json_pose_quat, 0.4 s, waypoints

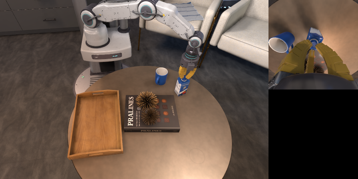R 337 497 578, 0 0 -100, 68 73 0, 14. Camera 998 127 1258, -66 7 -75, 12 99 -1
{"arm": {"position": [0.337, 0.497, 0.578], "rotation": [0.000, 0.366, 0.930, -0.002], "gripper": 0.014}}

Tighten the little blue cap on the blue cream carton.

{"arm": {"position": [0.336, 0.496, 0.565], "rotation": [0.001, 0.366, 0.930, -0.002], "gripper": 0.012}}
